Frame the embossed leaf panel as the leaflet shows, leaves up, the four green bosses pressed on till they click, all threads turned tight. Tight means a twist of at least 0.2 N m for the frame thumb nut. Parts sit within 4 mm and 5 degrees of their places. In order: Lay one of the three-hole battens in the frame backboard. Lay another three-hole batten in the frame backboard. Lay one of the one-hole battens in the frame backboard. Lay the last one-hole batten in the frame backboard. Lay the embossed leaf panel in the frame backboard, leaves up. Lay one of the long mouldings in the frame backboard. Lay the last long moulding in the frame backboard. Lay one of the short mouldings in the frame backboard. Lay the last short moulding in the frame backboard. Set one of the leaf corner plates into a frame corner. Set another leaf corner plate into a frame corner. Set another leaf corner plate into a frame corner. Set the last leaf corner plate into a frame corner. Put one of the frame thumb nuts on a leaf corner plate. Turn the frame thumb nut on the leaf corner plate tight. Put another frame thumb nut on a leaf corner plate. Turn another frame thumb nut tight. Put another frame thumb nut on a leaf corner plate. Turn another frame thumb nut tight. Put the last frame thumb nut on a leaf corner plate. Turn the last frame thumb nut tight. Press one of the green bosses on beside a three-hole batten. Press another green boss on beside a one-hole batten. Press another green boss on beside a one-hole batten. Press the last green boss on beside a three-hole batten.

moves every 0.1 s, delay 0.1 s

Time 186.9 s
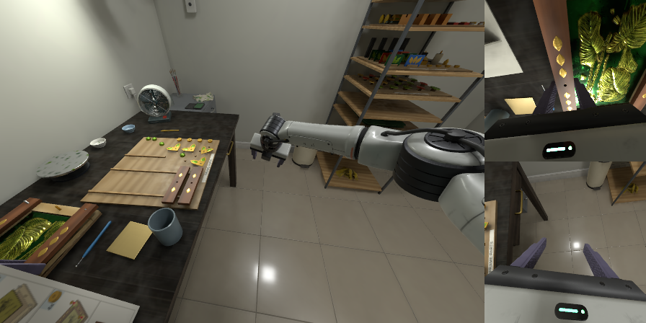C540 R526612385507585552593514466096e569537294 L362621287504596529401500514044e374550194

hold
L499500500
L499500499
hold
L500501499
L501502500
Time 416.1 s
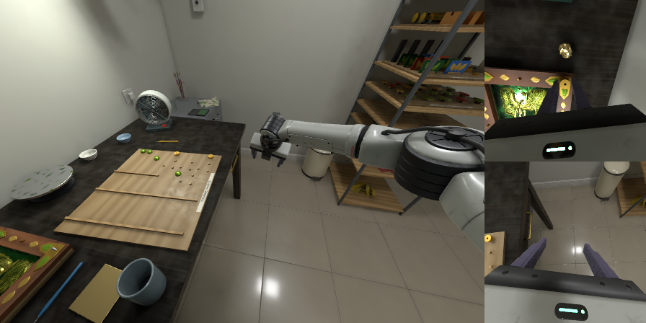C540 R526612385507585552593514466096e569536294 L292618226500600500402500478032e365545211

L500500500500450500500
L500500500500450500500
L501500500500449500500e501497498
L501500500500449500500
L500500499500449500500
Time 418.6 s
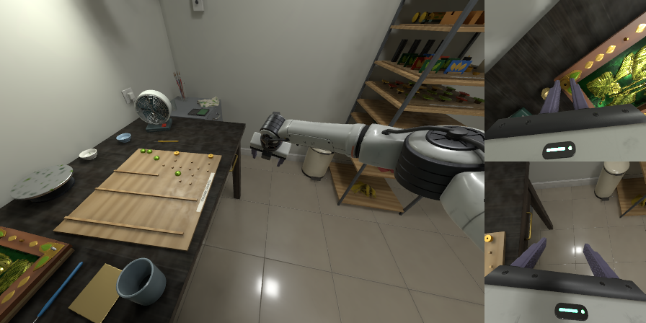C540 R526611385507585552593514466096e569536294 L292618226500600500566500575025e365545211

L500500501500542500500
L500500501500550500500
L500500501500551500500
L500500501500551500500
L500500501500551500500e501497499
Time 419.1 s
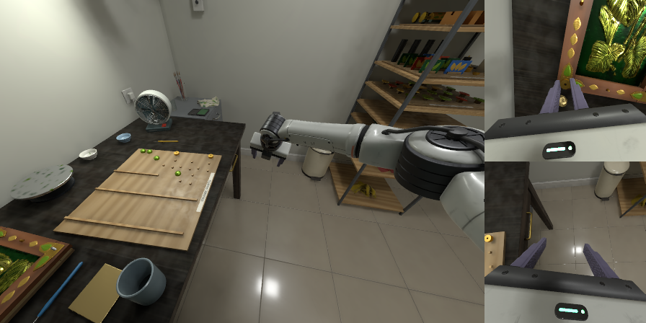C540 R526611385507585552593514466096e569536294 L292618226500600500600500494025e365545211

L500500501500551500500
L500500501500551500500
L500500501500551500500
L500500501500551500500
L500500501500551500500
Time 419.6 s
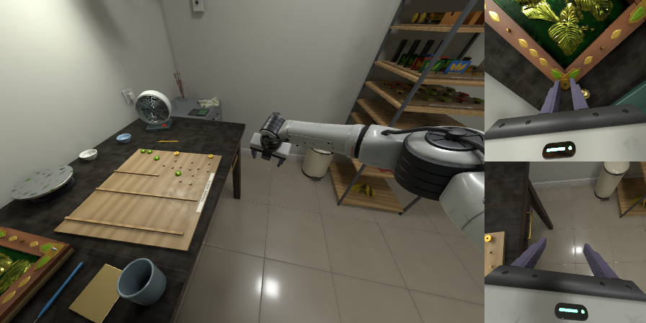C540 R526612385507585552593514466096e569536294 L292618226500600500559500419025e365545211

L500500501500551500500
L500500501500551500500
L500500501500552500500
L500500501500552500500
L500500501500551500500
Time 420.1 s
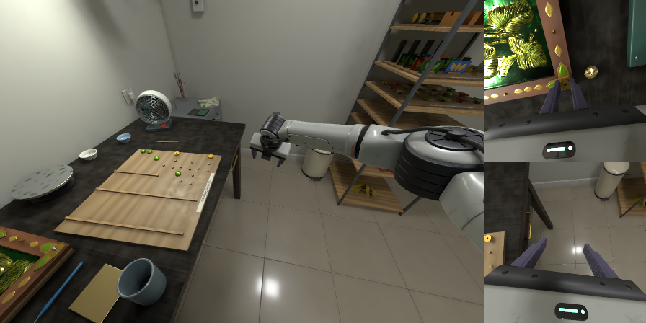C540 R526612385507585552593514466096e569536294 L292618226500600500456500410025e365545211

L500500501500551500500
L500500501500551500500
L500500501500551500500
L500500501500551500500
L500500501500551500500
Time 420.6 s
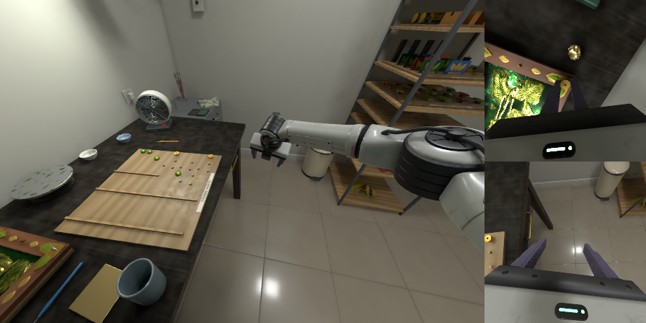C540 R526612385507585552593514466096e569536294 L292618226500600500403500478025e365545211

L500500501500551500500
L500500501500551500500
L500500501500551500500e500496500
L500500501500551500500
L500500501500552500500
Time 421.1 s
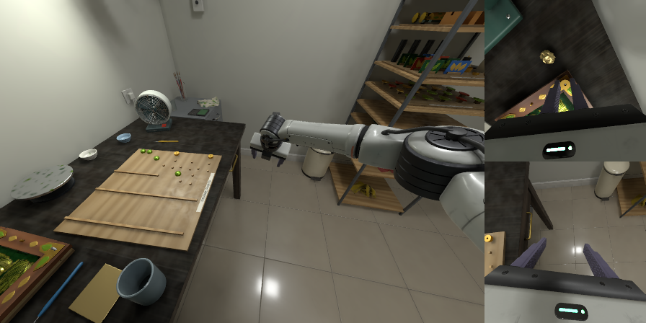C540 R526611385507585552593514466096e569536294 L292618226500600500434500575025e365544211

L500500501500552500500
L500500501500547500500
L500500501500529500500
L500500501500510500500
hold
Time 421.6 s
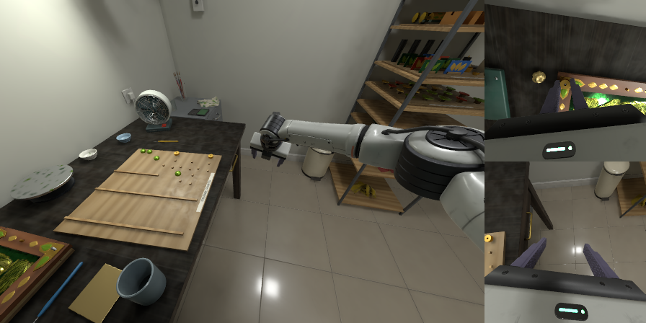C540 R526611385507585552593514466096e569536294 L292618226500600500494500600025e365544211

hold
L500500501500500500510
L500500501500500500507
hold
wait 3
L500500499500488500500
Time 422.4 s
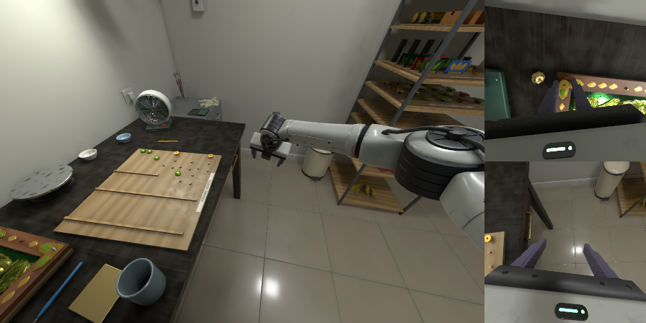C540 R526611385507585552593514466096e569536294 L292618226500600500495500600032e365544211

L500500499500467500500
L500500499500453500500
L500500500500450500500
L500500500500449500500
L500500499500449500500
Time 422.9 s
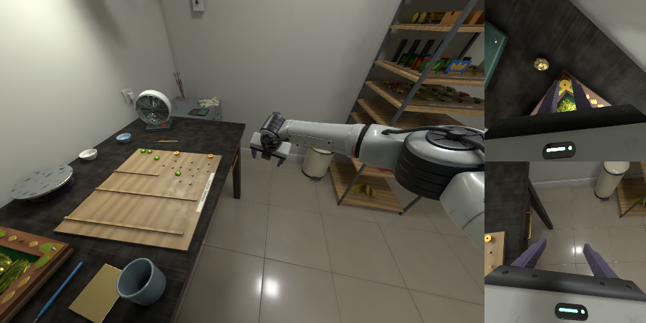C540 R526611385507585552593514466096e569536294 L292618226500600500430500571032e365545211

L500500499500449500500
L500500500500449500500e498498501
L501500500500449499500
L501500500500449500500
L500500500500449500500
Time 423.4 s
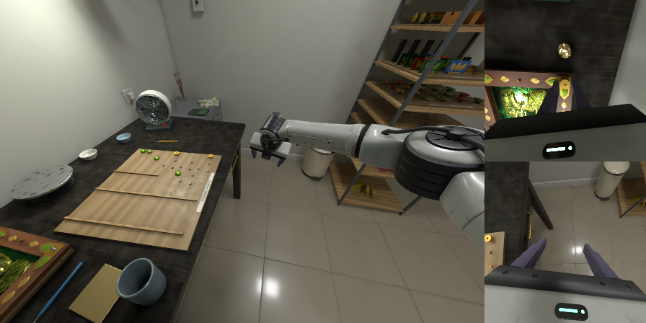C540 R526611385507585552593514466096e569536294 L292618226500600500402500481032e365545210

L500500500500449500500
L500500501500450500500
L500500500500450500500
L500500499500449499500
L500500499500449500500e499498501
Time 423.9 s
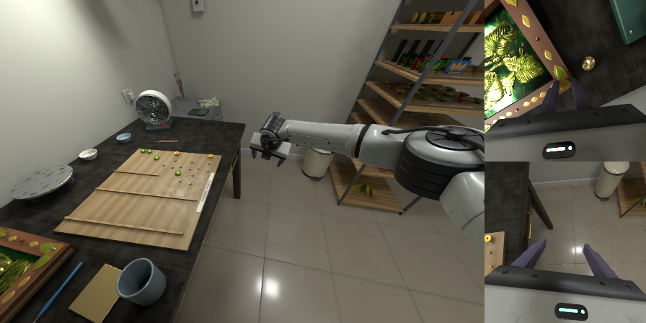C540 R526611385507585552593514466096e569536294 L292618226500600500452500412032e365545210

L500500500500449500500
L500500500500449500500
L500500501501449500500
L500500501500450500500
L500500500500450500500
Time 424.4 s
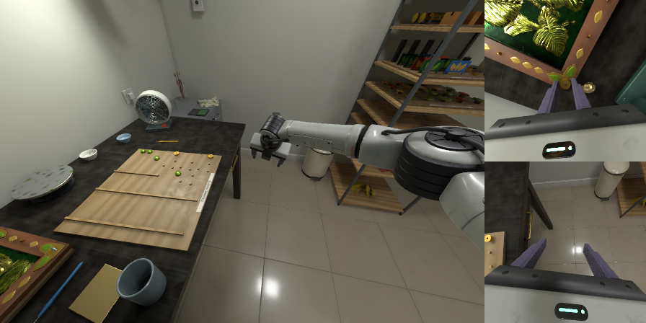C540 R526612385507585552593514466096e569536294 L292618226500600500555500417032e365545211

L500500500500449500500
L500500500500449500500e501498499
L500500500500449500500
L500500500500449500500
L500500501500449500500
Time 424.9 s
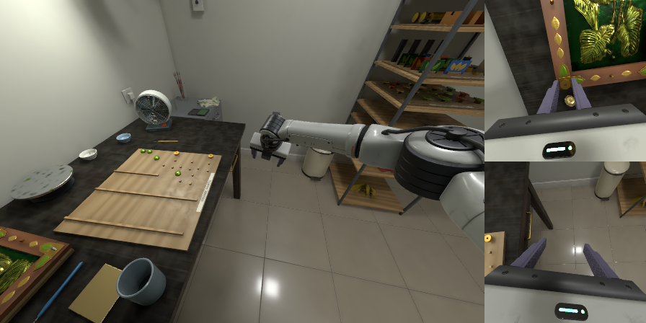C540 R526611385507585552593514466096e569536294 L292618226500600500600500499032e365545211

L500500500500449500500
L500500500500449501500
L500500499500461501468
L500500500500482500500
hold
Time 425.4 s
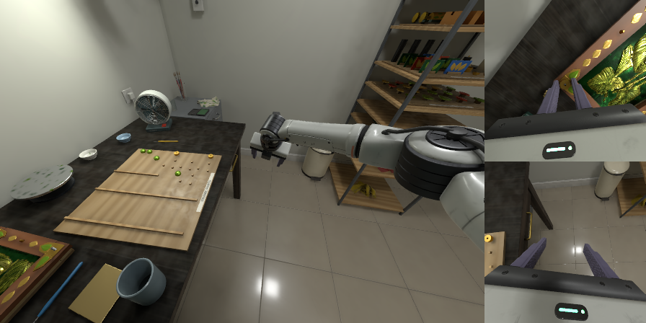C540 R526611385507585552593514466096e569536294 L292618226500600500567500574032e365545211

hold
hold
hold
L500500500500512500500
L500500500500533500500
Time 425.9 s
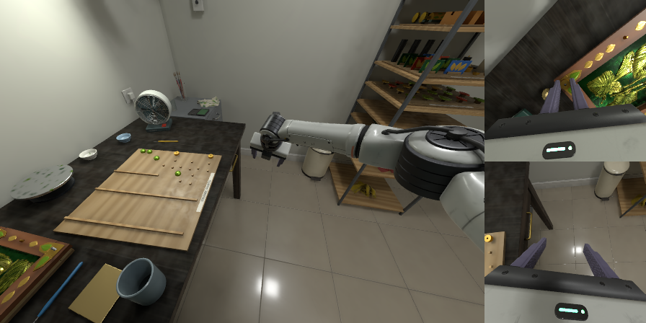C540 R526611385507585552593514466096e569536294 L292618226500600500572500569025e365545211

L500501500500547500500
L500500500500550500500
L500500500500551500500
L500500500500551500500e499497500
L500501500500551500500
